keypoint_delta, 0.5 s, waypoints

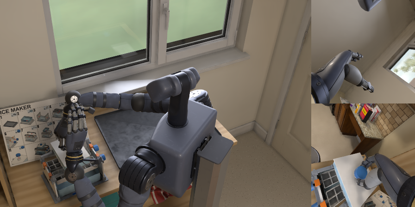R -360 1294 1245, 0 100 0, -35 0 -94, 36, tips 16 21 124, 24 72 125, 6 70 124, -10 43 56, -22 42 51. L -272 944 1066, -36 -47 81, -49 83 26, 96, tips 15 12 123, 21 -106 124, 4 -106 125, -13 -107 122, -28 -104 102. Base. Camera 1532, 2 64 77, 100 -3 0

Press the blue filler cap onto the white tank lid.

R500502502512500473490500523t502518496i499490498m500493498r500499500l501499500 L501499501500501501500501500 B501500500
